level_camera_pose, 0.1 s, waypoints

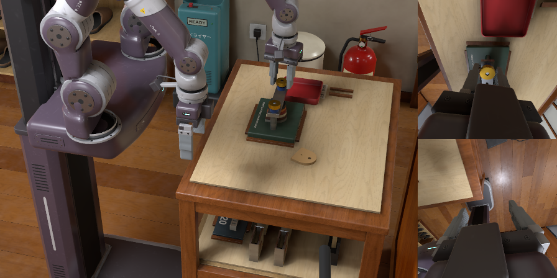R -45 968 1284, -1 100 0, -25 0 -97, 94. L 196 1046 1663, 0 100 0, 91 0 -42, 38. Base. Camera 1162, -1 60 80, 100 1 0
R489742571499600500475500403094 L549761666500600500591500458038 B500500500

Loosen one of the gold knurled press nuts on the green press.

R489742571500600500475500403094 L549761666500600500537500407038
